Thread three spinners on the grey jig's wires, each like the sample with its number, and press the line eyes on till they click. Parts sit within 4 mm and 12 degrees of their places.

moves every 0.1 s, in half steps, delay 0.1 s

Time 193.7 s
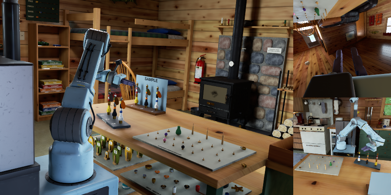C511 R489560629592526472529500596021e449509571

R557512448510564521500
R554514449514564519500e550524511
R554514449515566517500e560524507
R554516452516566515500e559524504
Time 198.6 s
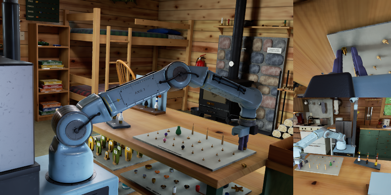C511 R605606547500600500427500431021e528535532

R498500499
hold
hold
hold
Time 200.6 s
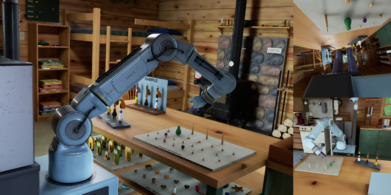C511 R552577583445568548434499425011e513509528

R381470571534460548500
R381472571529458552500
R383472568525458554500
R386474567520460551500
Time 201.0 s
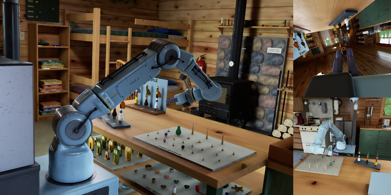C511 R526571598413532538459499409011e516515531

R384476566515460547500
R387482566507460533500
R390486565504460519500
R391488563502460508500
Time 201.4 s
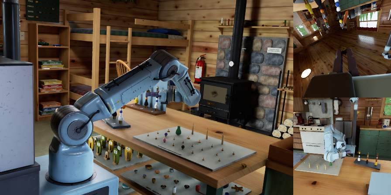C511 R502566613401502511489500401011e517526543

R390492565501460503500
R393496565500468500500
R402500561500478500500
R417502552500488500500
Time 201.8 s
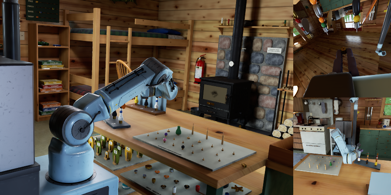C511 R478565627401500484516500401011e508535560

R434504544
R456506529
R472506518
R489504507
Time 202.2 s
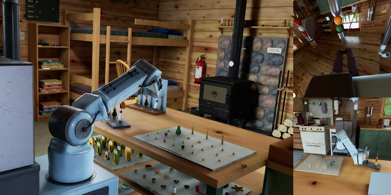C511 R465565635402499481519500402011e499538570

hold
hold
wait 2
R503504492
R506510487
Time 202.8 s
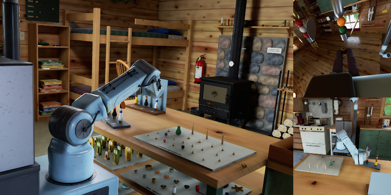C511 R464566636402499481519500402011e498538571

R504510490
R501508498
R500510500
R500512500
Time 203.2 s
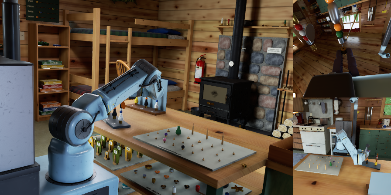C511 R465568634402500481519500402011e499538570

R500512500
R500514500
hold
hold
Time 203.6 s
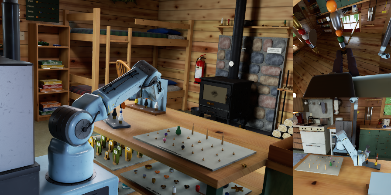C511 R465570634402499481519500402011e499539570

hold
hold
R502500501500500500510
R502500501500500500506
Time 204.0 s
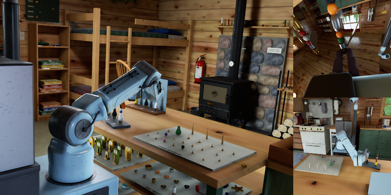C511 R465570634402500481519500402011e499540570

hold
hold
hold
R500490500
R499478502
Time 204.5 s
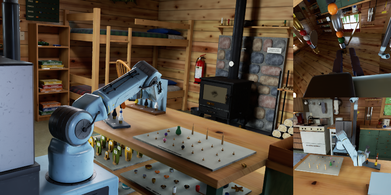C511 R465570634402500481519500402017e500540570

R498472499
R496474495500500500483
R496484488
R495496485
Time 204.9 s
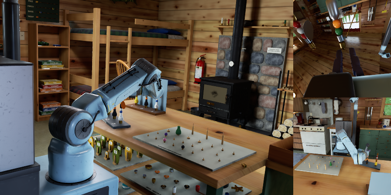C511 R465565634402500481519500402016e499536569

R496506491
R498512496
R500516500
R500518500
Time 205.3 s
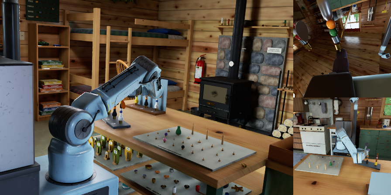C511 R464566632402500481519500402000e499534568

R500524500
R502528501
R502530501
hold
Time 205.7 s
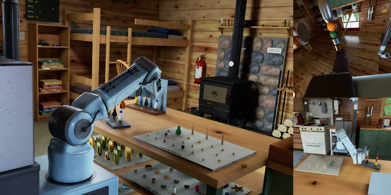C511 R464566632402498481519501402000e500536569

hold
R500514500
R503500499498500492515
R513490487
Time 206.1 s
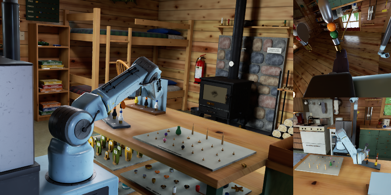C511 R464566632402498481519501402000e500536568

R530484472
R554490449503506492500
R576504430502514485500
R589512416502522475500
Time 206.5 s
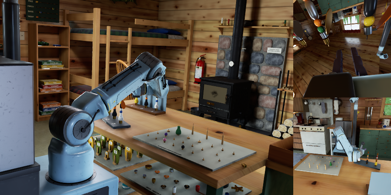C511 R472565624401504485515500401021e503530562

R589518416503530466500
R591520416501534461500
R593522417497536460500
R592524419494536461500
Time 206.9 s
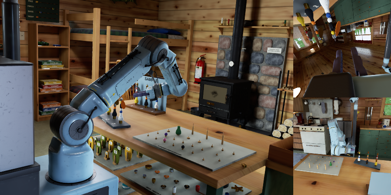C511 R492569605405529508492500400021e506513544

R593526417492538460500
R597526415488538459500
R598526413485538460500
R598526413482538460500
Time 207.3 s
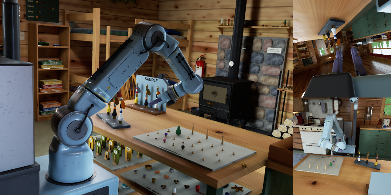C511 R513574587423556530463500407021e502500529

R596528412480536464500
R595528414478536467500
R599528411475538465500
R598526408471538467500
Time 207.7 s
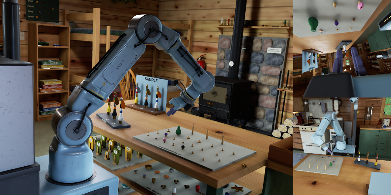C511 R534580567451579538439500421021e498494522

R595528411471538472500
R597528410468538472500
R596528409467538474500
R594530408465536477500
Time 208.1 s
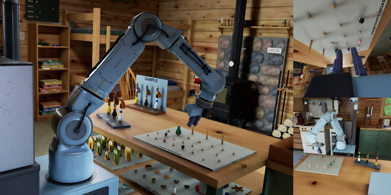C511 R555586547480594528418500442021e498493520

R594530408465536480500
R593530410467532484500
R591532409473526487500
R586534413481518493500
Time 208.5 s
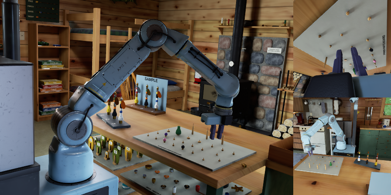C511 R575592526497600507406500465021e504499523

R581534421489510495500
R567532436
R553528451
R534522469500500500500
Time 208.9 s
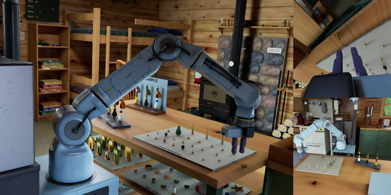C511 R591598510500600500404500471021e517511520

R518516483
R509508494
hold
R499502502
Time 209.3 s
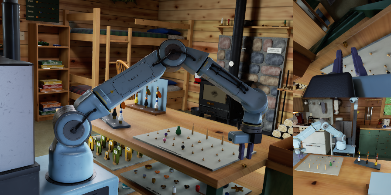C511 R595601507500600500404500471021e522515517

hold
hold
R496506502500496500500
R493514503500492500500
R496526502500494500500
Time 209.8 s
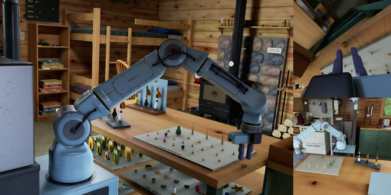C511 R595602507500600500405500470021e522515517

R500532500
R500526500
R498514499
hold
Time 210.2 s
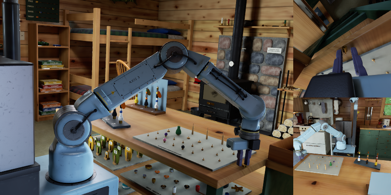C511 R594607507500600500405500467021e523517518

hold
hold
R500500500500500500479
hold
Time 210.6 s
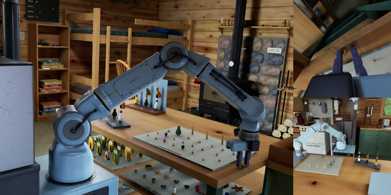C511 R594608507500600500405500467021e523518518

R497500501
hold
R500500500
hold
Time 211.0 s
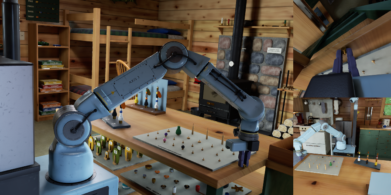C511 R594608507500600500405500467011e523517518

hold
hold
R499484502
R492468509502498501500
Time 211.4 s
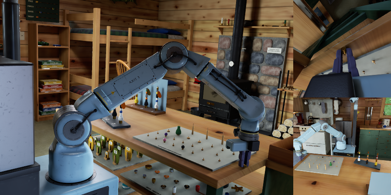C511 R594608507500600500405500467010e523517518

R468456532503496502500
R443452556510490504500
R422452578520480510500
R412458586530470517500
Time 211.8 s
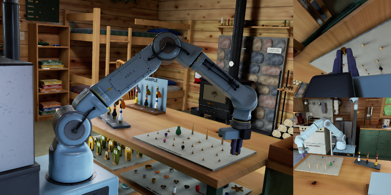C511 R585598516498600505408500462010e516510519

R405462594537464521500
R402462594539460525500
R401464593538458529500
R402466592535458531500
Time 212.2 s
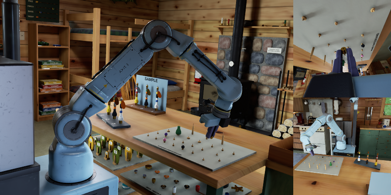C511 R565590536479594527421500438010e507500516

R398468594532458535500
R398468589531458536500
R398468589529458540500
R399468588525458542500
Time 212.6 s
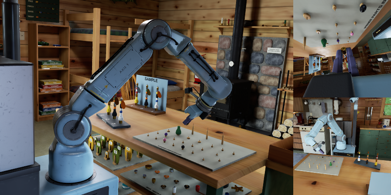C511 R543583555446576536444500417010e506498516

R399470588520458543500
R399470588517458544500
R399470588513458546500
R403470583510460547500
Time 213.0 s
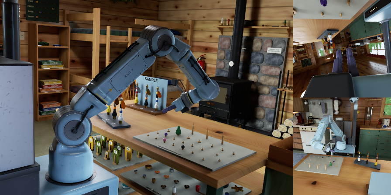C511 R521576574417550523473499404010e509503522

R403472583508460548500
R405472582504460545500
R406474585501462543500
R408478581498468537500
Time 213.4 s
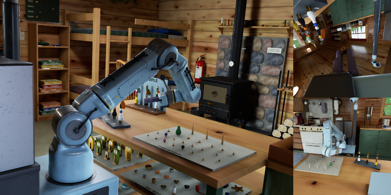C511 R500570593402517496504500400010e514515534

R412482579497478527500
R416486580498486515500
R429490566498494506500
R442494553
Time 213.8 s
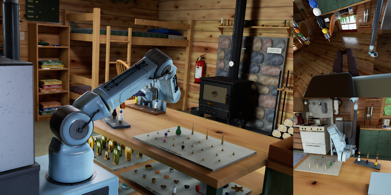C511 R481566610402500480520500402010e511526550

R463498536
R480500520
R491500511
hold
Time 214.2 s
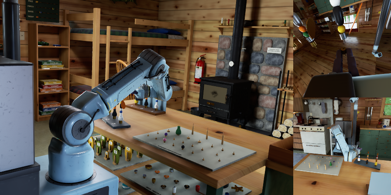C511 R474566617402500481519500402010e505527558

hold
hold
R503506492
R504512483
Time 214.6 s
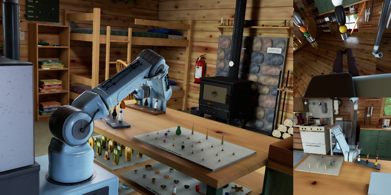C511 R474566617402500481519500402010e505527558

R503512488
R502508497
R500510500
R500512500
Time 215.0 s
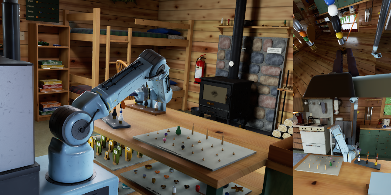C511 R474568615402500481519500402010e506527557

R500512500
R500514500
R500508500
hold
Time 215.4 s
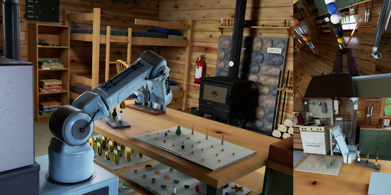C511 R474571615402500481519500402010e506528558

hold
R502502501500500500510
R502502501500500500506
hold
hold
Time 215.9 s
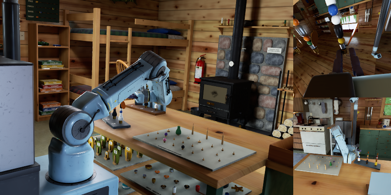C511 R474571615402500481519500402017e506528558

R500494500
R500482500
R498474499
R497474498
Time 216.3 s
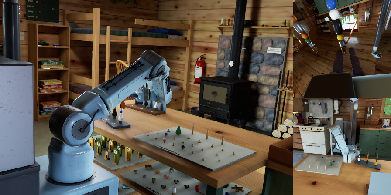C511 R474568615402500481519500402017e506528558

R497480493500500500483
R496490488
R496500488
R497508493
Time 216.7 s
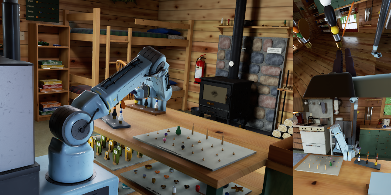C511 R473565613402500481519500402001e505524556

R499514497
R500518500
R500522500
R500528500
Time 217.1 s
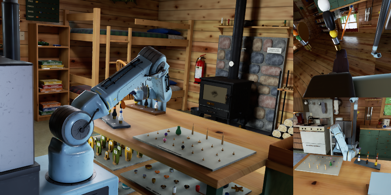C511 R473566613402499481519500402000e506524556

R500530500
hold
hold
R500512500
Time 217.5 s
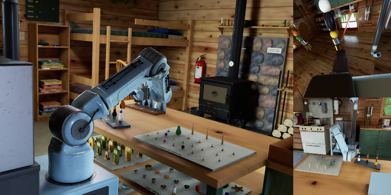C511 R473566613402497481519501402000e506525556

R500492500499500494534
R500454500
R500412500
R500398500
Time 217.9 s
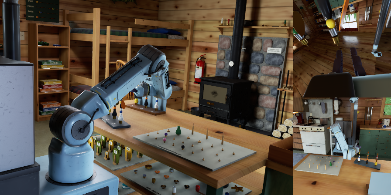C511 R473560613402499481519500402027e505522554

R500402500
R500414500
R500430500
R500454500
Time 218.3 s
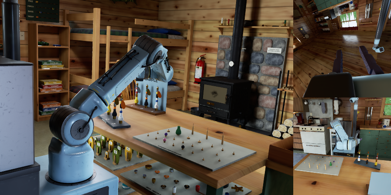C511 R473540613402500481519500402040e502513549

R500470500
R500486500500500500500
hold
hold
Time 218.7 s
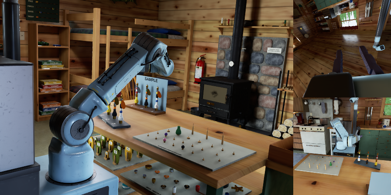C511 R473534613402500481519500402040e500511548

hold
hold
hold
hold
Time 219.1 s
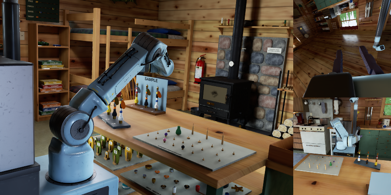C511 R473534613402500481519500402040e500511548

hold
hold
hold
hold
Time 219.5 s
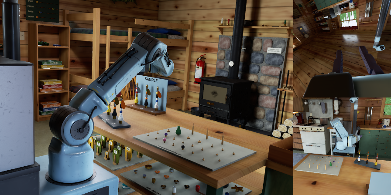C511 R473534613402500481519500402040e500511548

done
